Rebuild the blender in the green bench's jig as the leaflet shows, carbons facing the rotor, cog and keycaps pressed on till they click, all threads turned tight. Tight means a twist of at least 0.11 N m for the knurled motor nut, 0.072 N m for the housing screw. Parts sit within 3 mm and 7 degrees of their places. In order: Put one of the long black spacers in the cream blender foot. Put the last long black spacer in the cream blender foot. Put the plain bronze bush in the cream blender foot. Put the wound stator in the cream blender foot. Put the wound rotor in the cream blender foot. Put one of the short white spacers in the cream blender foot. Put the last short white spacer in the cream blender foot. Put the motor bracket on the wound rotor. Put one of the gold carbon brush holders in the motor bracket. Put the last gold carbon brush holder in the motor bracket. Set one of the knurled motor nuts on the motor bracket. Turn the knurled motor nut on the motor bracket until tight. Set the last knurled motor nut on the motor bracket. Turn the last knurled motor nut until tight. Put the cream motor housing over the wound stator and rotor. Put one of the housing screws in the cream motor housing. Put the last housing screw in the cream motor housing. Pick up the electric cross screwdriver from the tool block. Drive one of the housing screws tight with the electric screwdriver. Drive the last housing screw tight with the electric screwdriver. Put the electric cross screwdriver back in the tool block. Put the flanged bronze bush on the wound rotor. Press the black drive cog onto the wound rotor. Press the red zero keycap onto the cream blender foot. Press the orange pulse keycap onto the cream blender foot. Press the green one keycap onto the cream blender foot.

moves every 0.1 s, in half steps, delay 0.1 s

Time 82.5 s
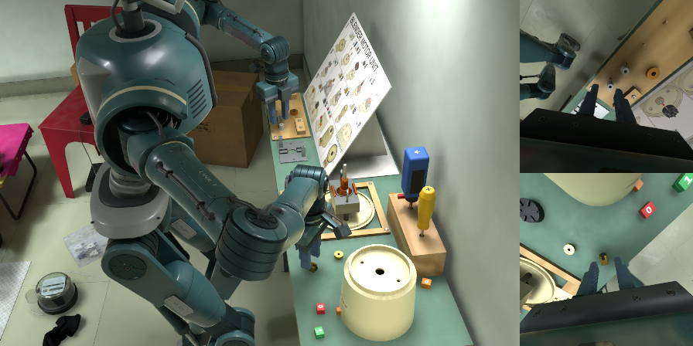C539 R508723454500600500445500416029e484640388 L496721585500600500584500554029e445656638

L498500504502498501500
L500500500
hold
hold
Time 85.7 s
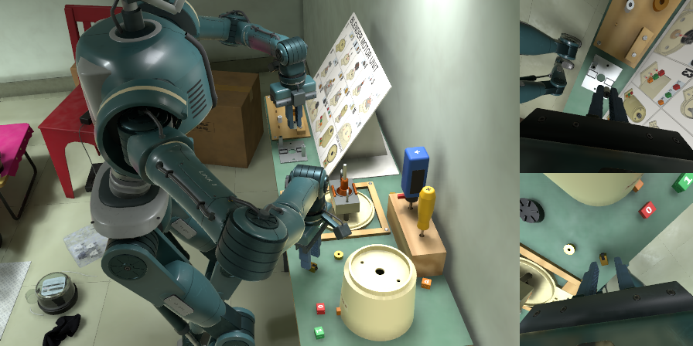C539 R508723454500600500445500416029e484640388 L508709557500600500596500527011e474669619

L536462397500532500500
L537462395498532499500e584468418
L537462395498532499500e581444421
L538460398499532497500e572440416
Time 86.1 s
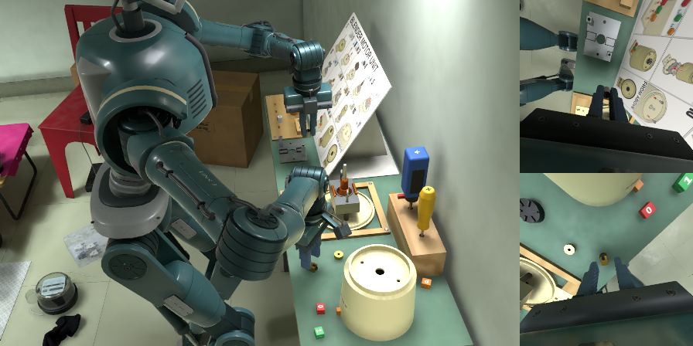C539 R508723454500600500445500416029e484640388 L515702538500600500600500507011e488668605

L536462397498534499500e563438411
L536462397500532500500e552440410
L538462398500532500500e541450402
L536466397498532499500
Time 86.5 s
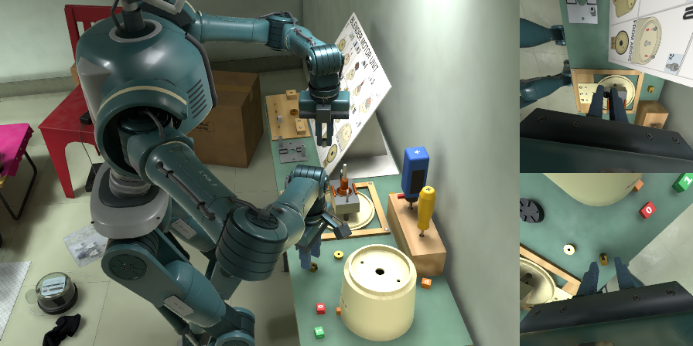C539 R508723454500600500445500416029e484640388 L523694517500600500599500483011e502655586

L535474401498532499500
L531494417499526497500
L526514434499520497500
L515538458498512499500
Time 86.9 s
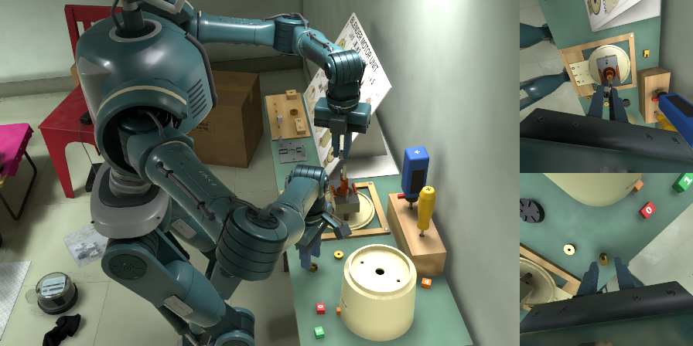C539 R508723454500600500445500416029e484640388 L530689496500600500592500462011e506648566

L509552480498508499500
L504550493
L502534496
L501522498
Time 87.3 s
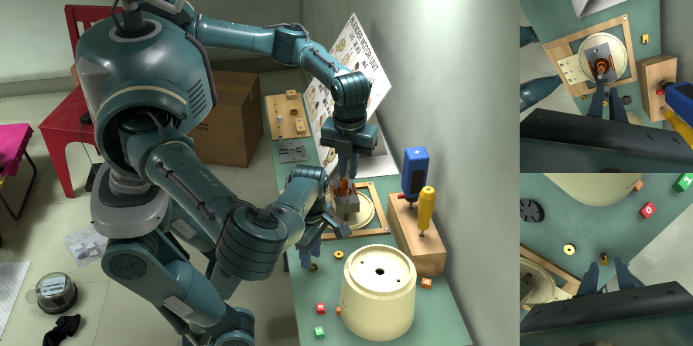C539 R508723454500600500445500416029e484640388 L533697490500600500590499456011e506652560

L500514500
hold
hold
hold
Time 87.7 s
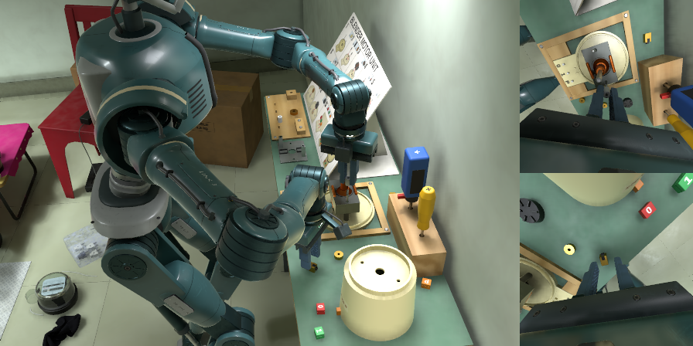C539 R508723454500600500445500416029e484640388 L532701490501600500590499456011e505654560

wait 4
L501502498
L500504496501500503500
L497508494
L497508494
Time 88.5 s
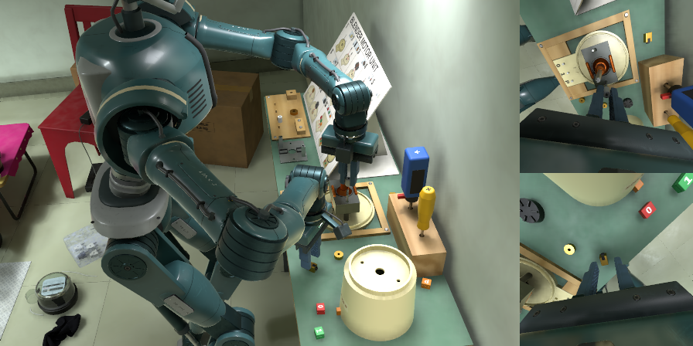C539 R508723454500600500445500416029e484640388 L532701490499600500590501456011e505654559

L497508496
L499506497
L498506499
L500506500
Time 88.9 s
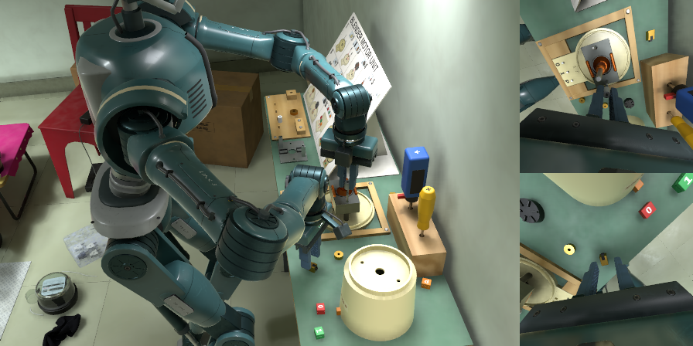C539 R508723454500600500445500416029e484640388 L532703489499600500590501456011e505655558

L500506500
hold
L500504500
L500504500
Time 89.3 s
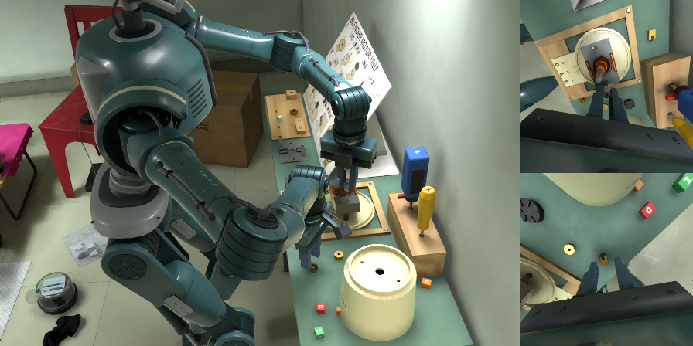C539 R508723454500600500445500416029e484640388 L532704489499600500590500456011e505655558

L500508500
L500510500
L500512500
L500510500
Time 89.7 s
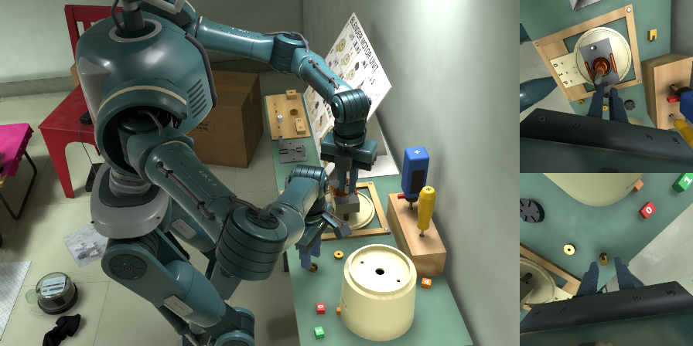C539 R508723454500600500445500416029e484640388 L532705489499600500590500456011e504656558

L500510500
L499508502e501498503
hold
L498502499
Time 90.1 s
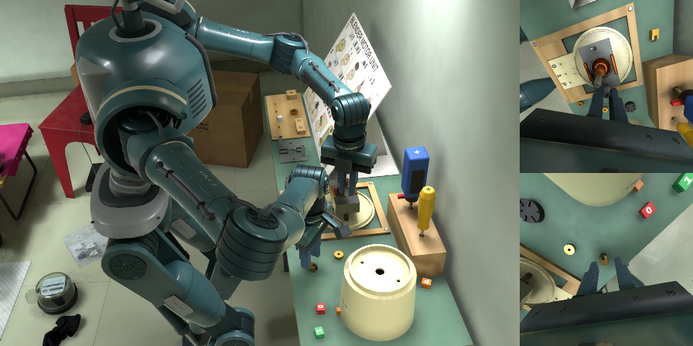C539 R508723454500600500445500416029e484640388 L532707489500600500590500456011e504656558

hold
L499504497
hold
L501504498
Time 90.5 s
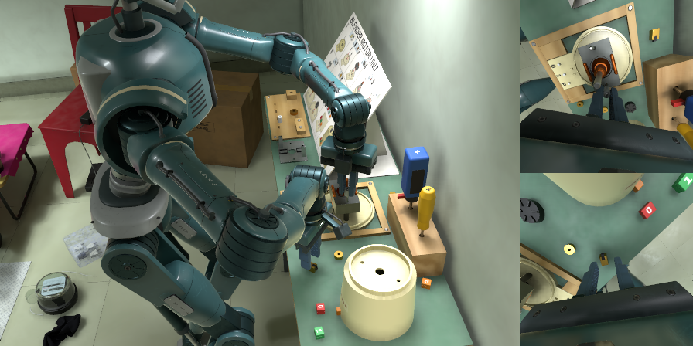C539 R508723454500600500445500416029e484640388 L532708489500600500590500456011e504656558

hold
L500504500
L500506500
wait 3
L498508499
hold
L500508500
hold
L498508499
hold
L499506502
hold
L501508503
L502508501
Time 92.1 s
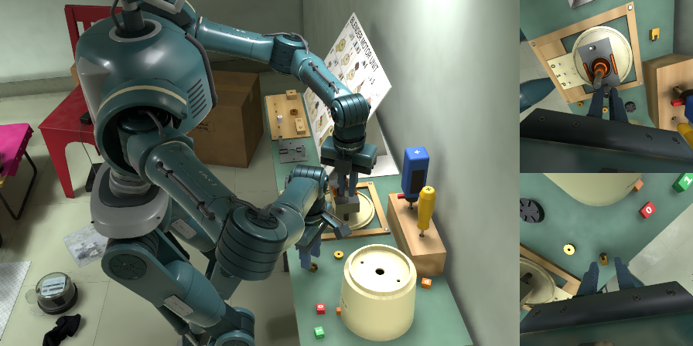C539 R508723454500600500445500416029e484640388 L532708489500600500590500456011e504656558

L503508499
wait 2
L501506498
L502506496
L500508496
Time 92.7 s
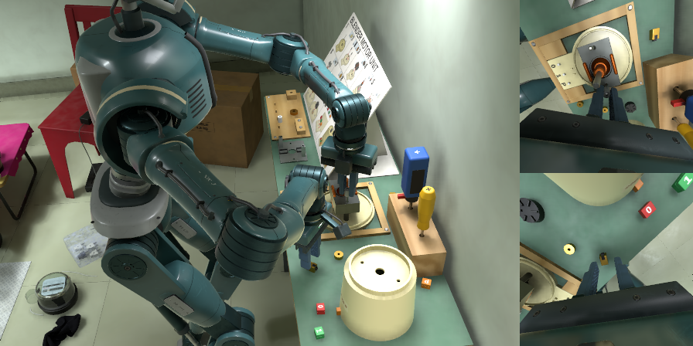C539 R508723454500600500445500416029e484640388 L532708489499600500590501456011e504656558

L499508497
L496506498
hold
L495508497
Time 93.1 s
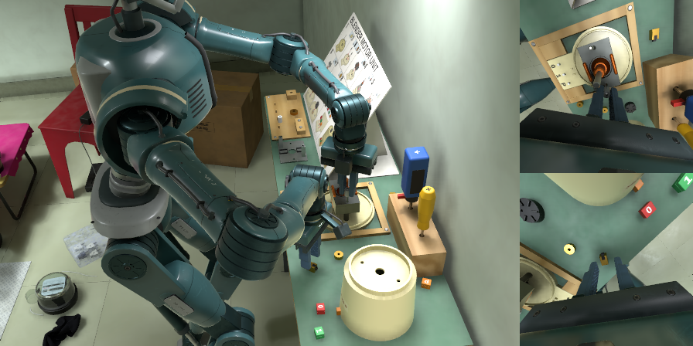C539 R508723454500600500445500416029e484640388 L532708489500600500590500456011e504656558

L494508499
L495508502
hold
L494508503
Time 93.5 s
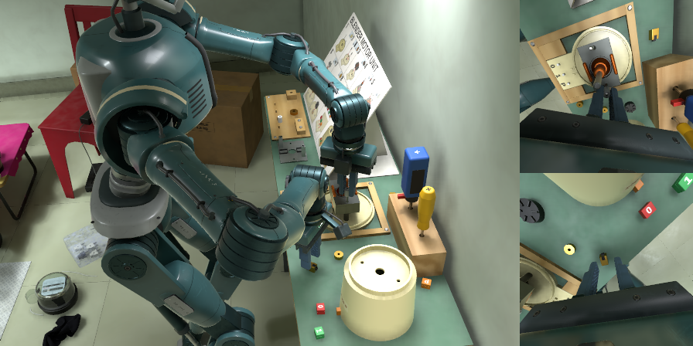C539 R508723454500600500445500416029e484640388 L532708489500600500590499456011e504656559

L495508504
L497508505
L500508504
hold
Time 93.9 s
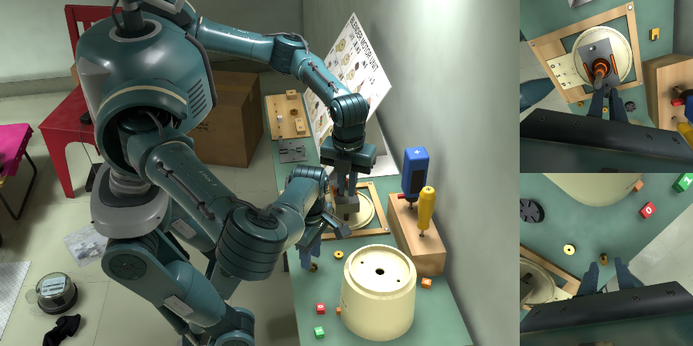C539 R508723454500600500445500416029e484640388 L532708489500600499590499456011e504657559

L502508505
L503508504
L505508503
hold
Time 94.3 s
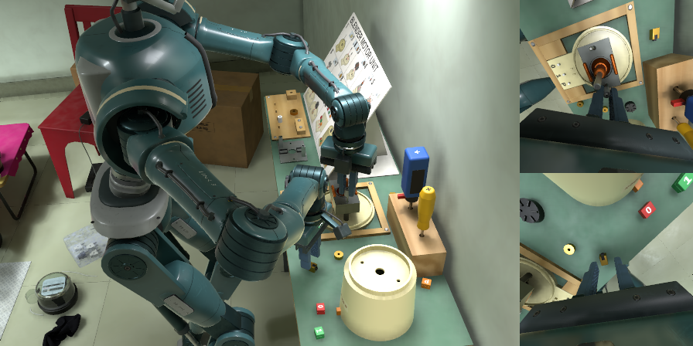C539 R508723454500600500445500416029e484640388 L532708489500600499590500456011e504657559

L501502503
L499504502
L499506502500500500500
L500506500
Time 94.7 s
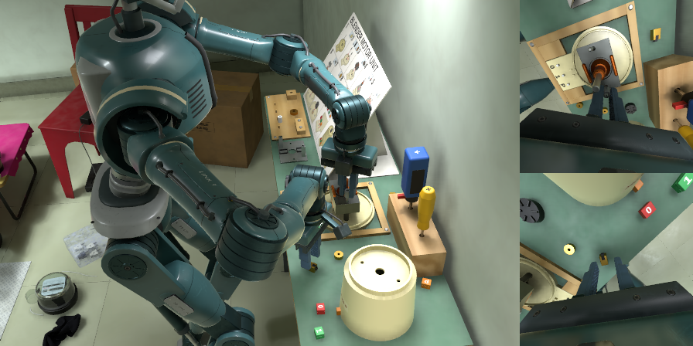C539 R508723454500600500445500416029e484640388 L532709489499600500590500456011e504657559

L500508500497500501500
L500508500
L500508500
L500508500
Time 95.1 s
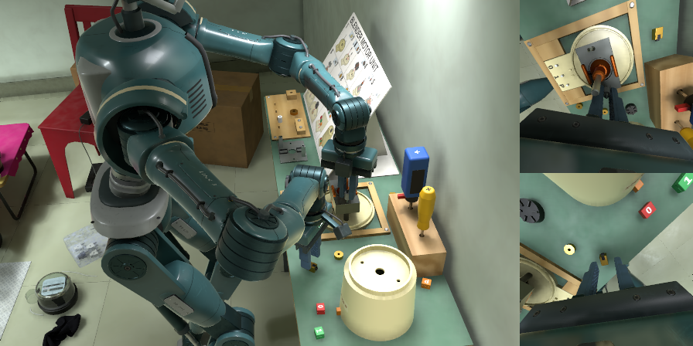C539 R508723454500600500445500416029e484640388 L532711489499600498590500456011e504658559

L500508500
L500508500
L500508500
L500508500
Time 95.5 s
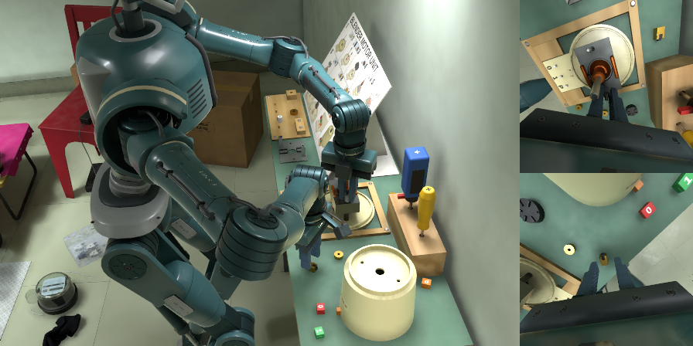C539 R508723454500600500445500416029e484640388 L532712489499600498590500456011e504659559

L500508500497500501500
L498510499
hold
hold
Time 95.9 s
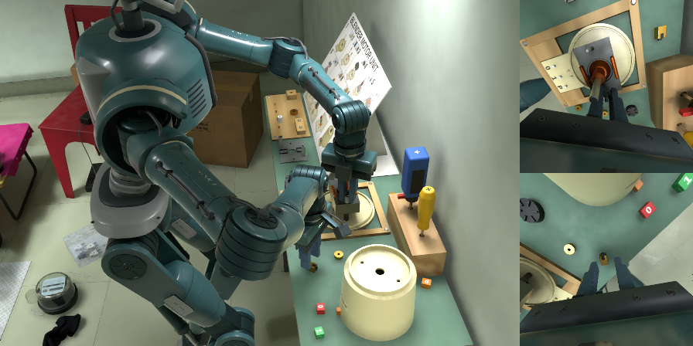C539 R508723454500600500445500416029e484640388 L532713489499600497590500456011e503660559

hold
hold
L500508500
hold
L500500500500500500500
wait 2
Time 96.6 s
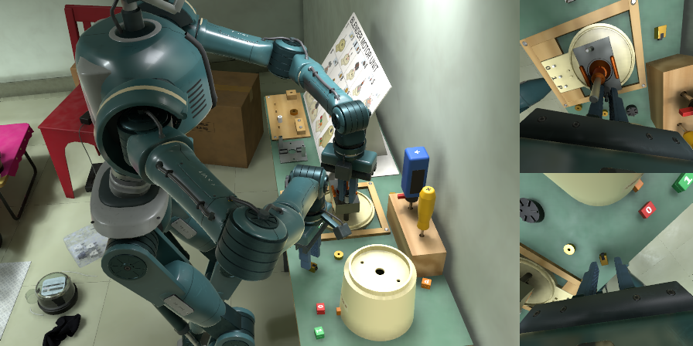C539 R508723454500600500445500416029e484640388 L532713489499600497590500456011e503660559

hold
hold
L500500500503500499500
hold
L501498498503500499500
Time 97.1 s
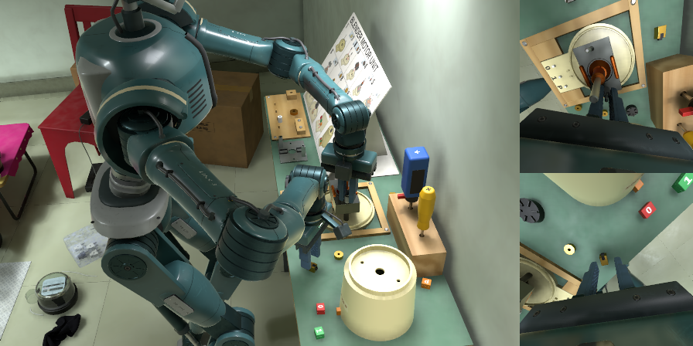C539 R508723454500600500445500416029e484640388 L532713489499600498590500456011e503659559

L501498498503500499500
hold
hold
L500500500500500500510
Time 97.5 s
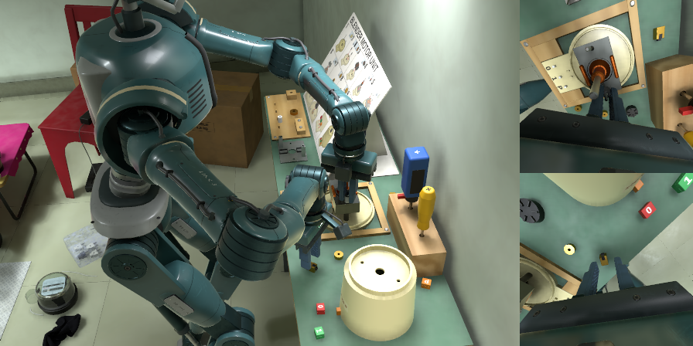C539 R508723454500600500445500416029e484640388 L532713489500600500590500456011e503659558

L500500500500500500509
hold
hold
L500498500
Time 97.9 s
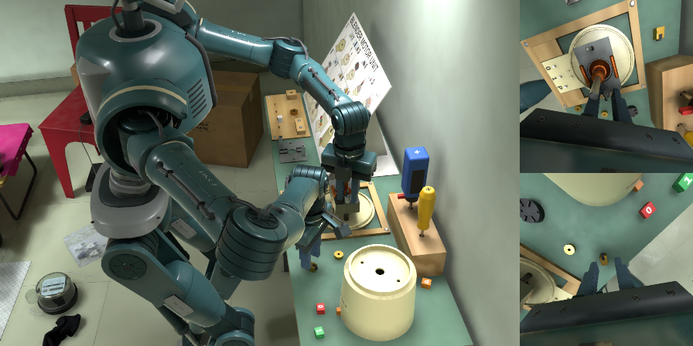C539 R508723454500600500445500416029e484640388 L532713489500600500590500456020e503659558

L500488500
L500470500
L501446503
L499428506
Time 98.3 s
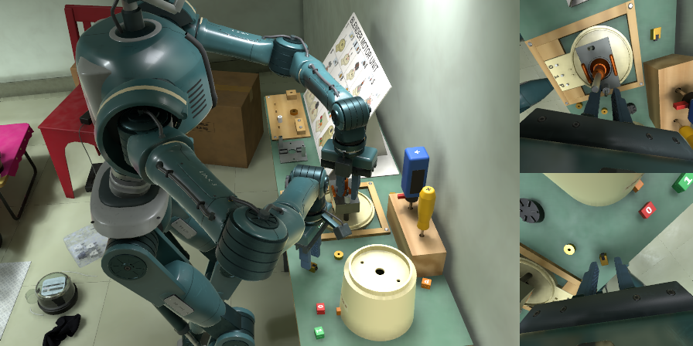C539 R508723454500600500445500416029e484640388 L532708489500600500590500456020e504658558

L496418512500498500500
L491420520500496500509
L488442539500494500500e507472542
L482470559500492500500
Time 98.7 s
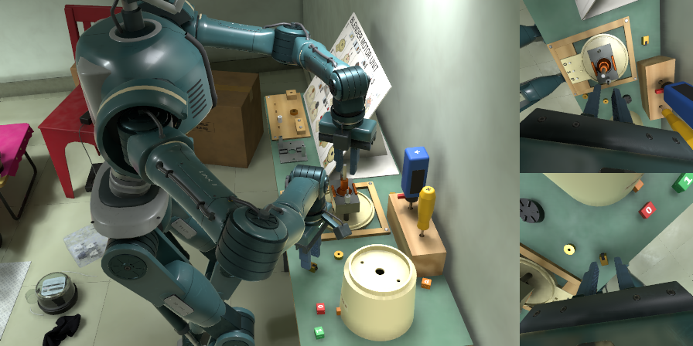C539 R508723454500600500445500416029e484640388 L531692492500600499590500457026e506651561

L473496581500488500500
L467512596500486500500e487510602
L464526606502486501500e479502611
L463532607501486503500e471506607
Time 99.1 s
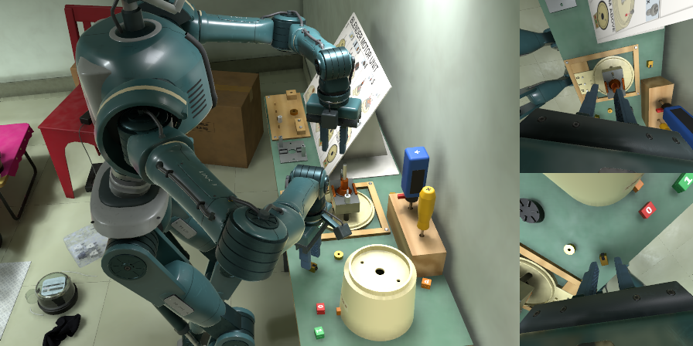C539 R508723454500600500445500416029e484640388 L524692512501600499594499466029e504651583

L464538606501486503500e460516605
L465536604499486502500
L464536606500484500500
L464536606502484501500
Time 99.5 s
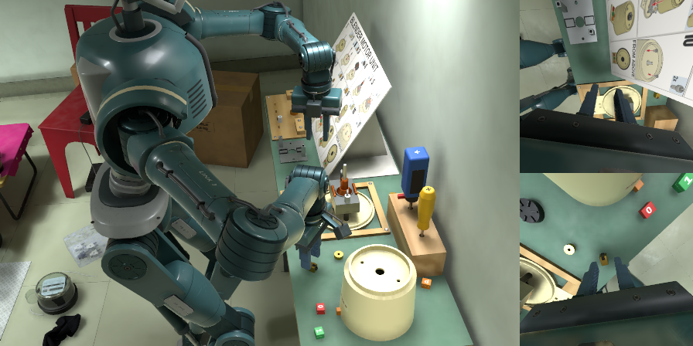C539 R508723454500600500445500416029e484640388 L518699532500600499597499475029e497653600

L463538605502486501500
L464536606502486501500
L464534603502486501500
L464536606502486501500
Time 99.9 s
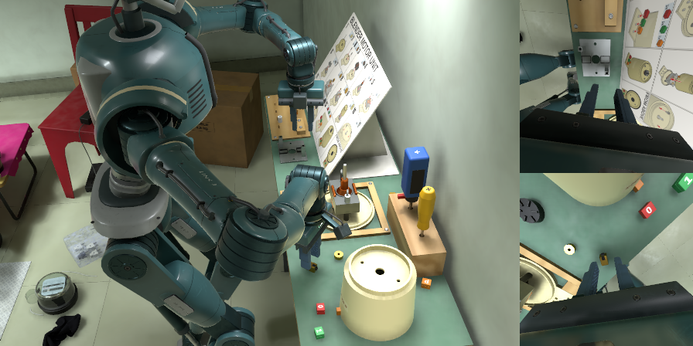C539 R508723454500600500445500416029e484640388 L510706554500600500599500486029e481656619

L464536606499486502500
L464536606500486500500
L464534601500486500500
L466532598502486501500
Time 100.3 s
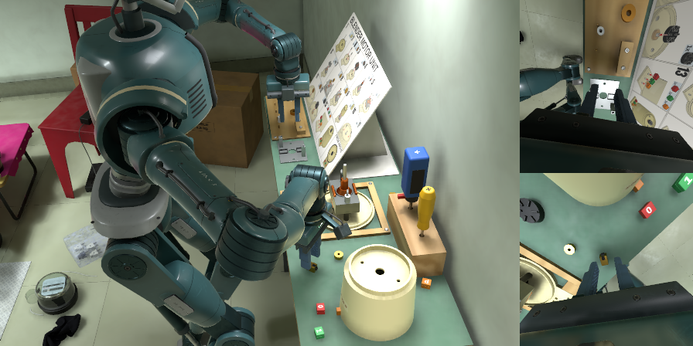C539 R508723454500600500445500416029e484640388 L501715578500600499600500498029e455652637

L472528587502488501500
L477524569502490501500
L482518547
L489512528500496500500
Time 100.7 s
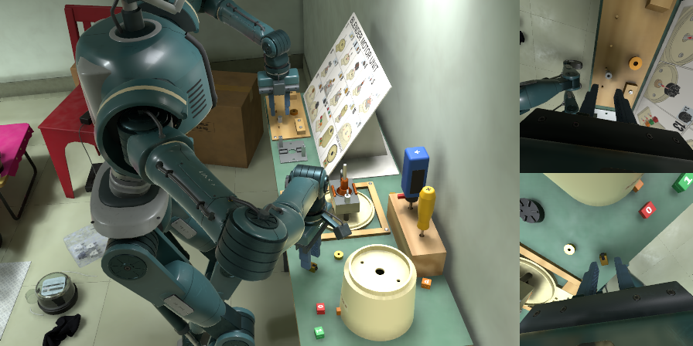C539 R508723454500600500445500416029e484640388 L497719592500600500600500505029e444647640

L493508517
L496506512
hold
hold
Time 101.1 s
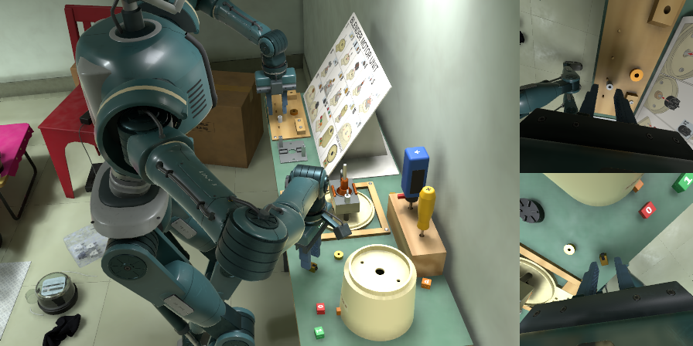C539 R508723454500600500445500416029e484640388 L495721595500600500600500506029e440646641

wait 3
L504512500
L508522502
L508528502
L504526502
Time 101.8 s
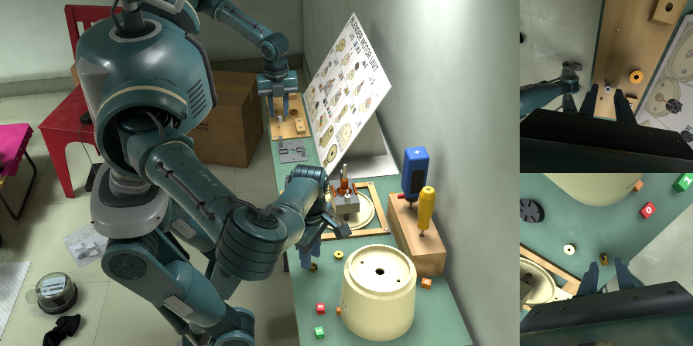C539 R508723454500600500445500416029e484640388 L496725596500600500600500506029e441647641

L502520501
L500512500
hold
hold
